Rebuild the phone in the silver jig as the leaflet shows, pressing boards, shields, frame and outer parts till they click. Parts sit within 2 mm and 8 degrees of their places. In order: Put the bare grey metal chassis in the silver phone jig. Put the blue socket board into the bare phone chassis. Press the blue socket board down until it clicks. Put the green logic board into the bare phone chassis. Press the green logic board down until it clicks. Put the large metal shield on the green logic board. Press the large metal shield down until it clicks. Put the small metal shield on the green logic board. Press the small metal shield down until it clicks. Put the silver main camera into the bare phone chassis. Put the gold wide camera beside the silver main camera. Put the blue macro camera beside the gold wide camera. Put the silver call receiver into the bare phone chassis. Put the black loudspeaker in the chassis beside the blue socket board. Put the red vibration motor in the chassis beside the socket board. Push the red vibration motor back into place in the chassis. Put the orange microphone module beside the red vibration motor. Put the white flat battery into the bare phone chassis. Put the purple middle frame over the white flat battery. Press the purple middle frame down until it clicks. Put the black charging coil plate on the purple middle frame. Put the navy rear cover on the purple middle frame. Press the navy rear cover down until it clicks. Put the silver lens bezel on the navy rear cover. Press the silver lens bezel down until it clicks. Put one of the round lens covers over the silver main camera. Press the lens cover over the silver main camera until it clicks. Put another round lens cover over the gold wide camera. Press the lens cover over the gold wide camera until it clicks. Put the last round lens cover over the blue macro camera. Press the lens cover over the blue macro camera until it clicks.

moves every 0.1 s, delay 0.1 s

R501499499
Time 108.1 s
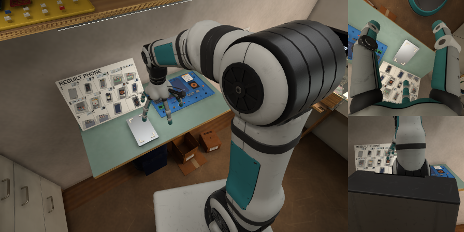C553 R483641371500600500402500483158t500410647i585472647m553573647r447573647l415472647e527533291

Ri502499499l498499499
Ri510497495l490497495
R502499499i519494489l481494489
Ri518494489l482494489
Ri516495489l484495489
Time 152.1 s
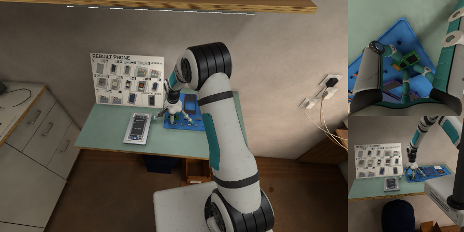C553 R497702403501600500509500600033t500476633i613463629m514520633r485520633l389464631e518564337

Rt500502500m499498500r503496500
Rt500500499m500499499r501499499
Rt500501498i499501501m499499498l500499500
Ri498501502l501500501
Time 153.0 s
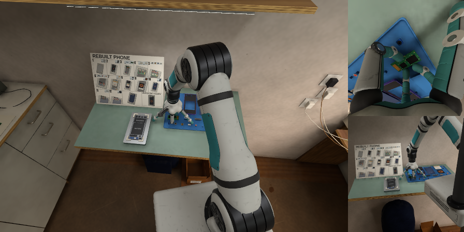C553 R497702403501600500509500600030t500477632i608465633m513519632r487519633l391465633e518564337

R501498500i499500501
R501495500
R501493499
R501493499i501500499
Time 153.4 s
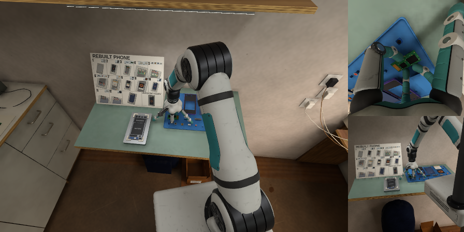C553 R497700403501600500509500600030t500477632i608465634m513519632r487519633l392465633e518563336

R501494499
hold
hold
hold
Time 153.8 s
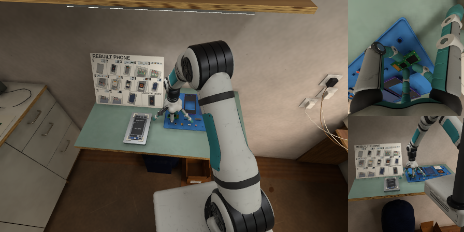C553 R497699403501600500509500600030t500477632i606466636m513519632r487519633l392465633e518562335

R494494498
R486489497
R473486495
R462487493
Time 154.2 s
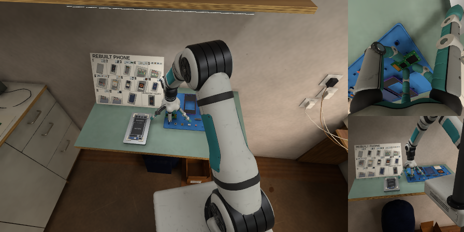C553 R490696402501600500509500600030t500477632i606466636m513519632r487519633l392465633e515561333

R455490492
R453494492500501501500
R452498492
R453501492
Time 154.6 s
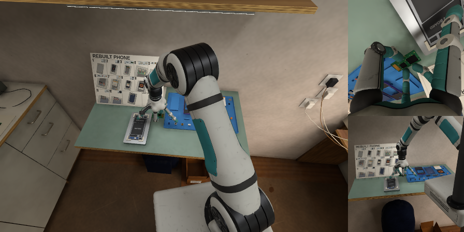C553 R470693399500600500510500600030t500477632i606466636m513519632r487519633l392465633e506563331

R454504492
R458507493
R470507494
R482506496
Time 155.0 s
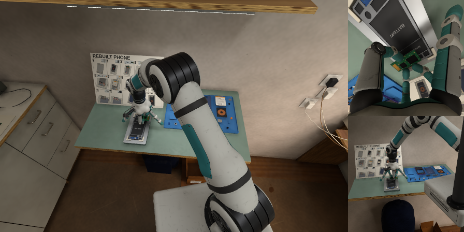C553 R453696396500600500510500600030t500477632i606466636m513519632r487519633l392465633e498569331

R492504498
R496501499
hold
hold
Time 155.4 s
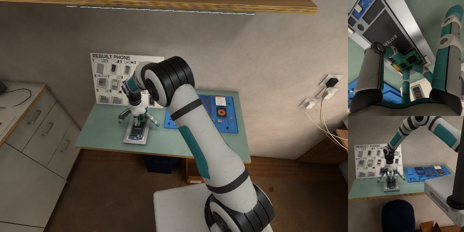C553 R450697396500600500510500600030t500477632i606466636m513519632r487519633l392465633e496570331

hold
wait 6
R501503499
R501507499
hold
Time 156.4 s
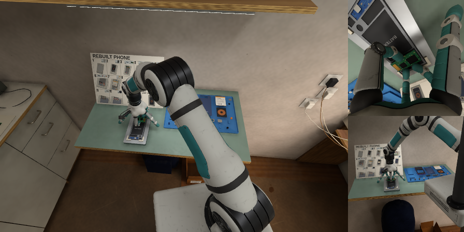C553 R450699396500600500510500600030t500477632i606466636m513519632r487519633l392465633e496571331

hold
R501499499
hold
Ri504499497
Rt500499500m501501500r499501500l499500499
Rt500495500m503504500r497504500l497499497
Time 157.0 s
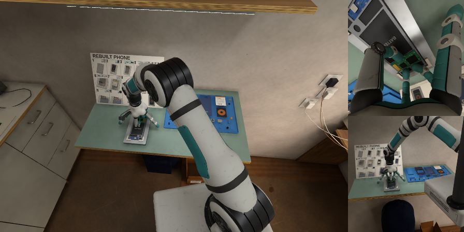C553 R449699396500600500510500600030t500477632i608465634m513519632r487519632l392465633e495572331

Rt500492500i504498496m505506500r495506500l496499496
Rt500492501i504499496r495506501l496499496
Rt500496500
Rl498499498
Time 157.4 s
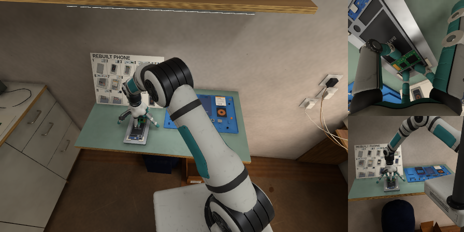C553 R449699396500600500510500600045t500469633i612464630m518524632r482524632l392465633e496572331

hold
hold
Rl496499496
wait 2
R501496499r499502500
R501493501
R501494508501500500500r500501500
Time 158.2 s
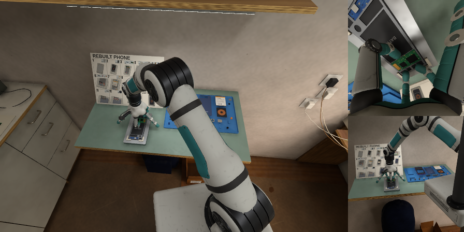C553 R449698396500600500510500600046t500469632i613464629m518525632r481526633l392465634e496571331

R502498514503500500500r500499500
R502501516503500500500
R502502514502500500500
R501502508
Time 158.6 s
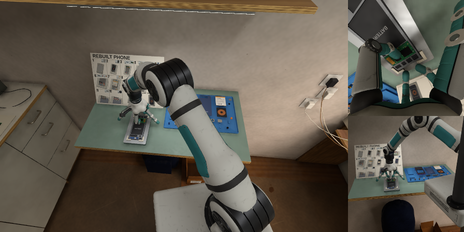C553 R450699402500600503510497599046t500469632i613464629m518525632r481525632l392465634e496574333

R501502501501500500500
R501503499
R501505499
R501506499t500499502
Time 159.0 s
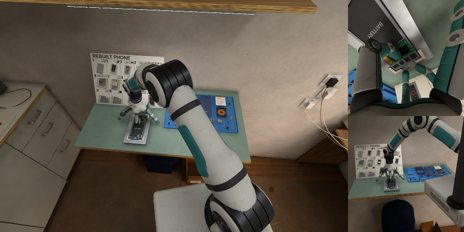C553 R449700403500600504510496599045t500470630i613464629m518525632r481525632l392465634e495575334

R501507500
R501507500t500498504
hold
Rt500498505
hold
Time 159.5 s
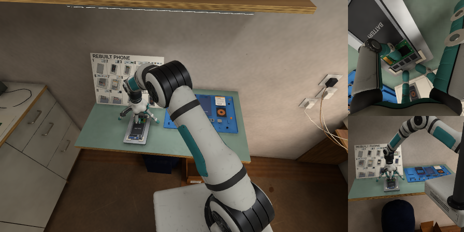C553 R449700403500600503509497600045t500470630i613464629m518525632r481525632l392465634e495576335

Rt500497505
Rt500497506
R501506500
R501501500
R501496500t500496506
R501492499
